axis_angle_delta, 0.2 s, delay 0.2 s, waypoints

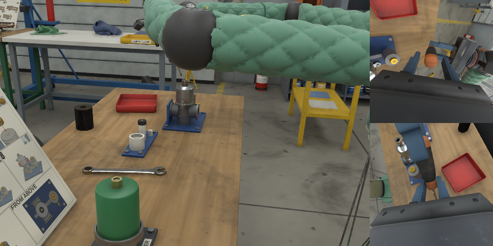R 836 -215 189, -1 66 -75, 100 1 0, 26. L 836 -162 241, 1 -70 -72, 0 -72 70, 55. Camera 399 1098 467, 27 -89 -36, -95 -30 2

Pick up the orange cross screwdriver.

right position: 0.0 0.0 0.1; rotation: 0.03 -0.79 0.62 0.2; gripper: 0.0
left position: -0.1 -2.1 -2.2; rotation: -0.48 0.28 -0.83 0.9
